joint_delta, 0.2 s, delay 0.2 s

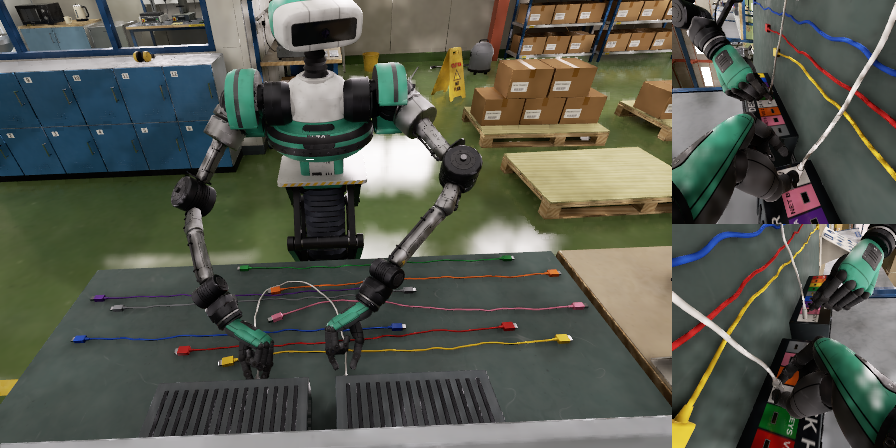R joints 37 32 -45 71 81 -33 -102, 621 -153 44, 71 -2 -71, 3 100 0, 0, tips 15 36 124, 16 59 126, 6 45 65, -10 42 58, -21 41 52. L joints 69 33 -97 77 65 -11 -50, 603 43 64, 71 0 -70, 1 100 1, 11, tips 16 -28 124, 15 -65 125, 7 -43 74, -10 -40 66, -21 -39 60. Torso joints 337. Base. Camera 1079 38 795, -81 0 -59, 2 100 -3

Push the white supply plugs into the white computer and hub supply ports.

R509489502479509495485499t501509497i502490497m500500499r500501499l500501500 L501499498498504501498501t500500500i500500500m500500500r500500500l500500500 B500500500
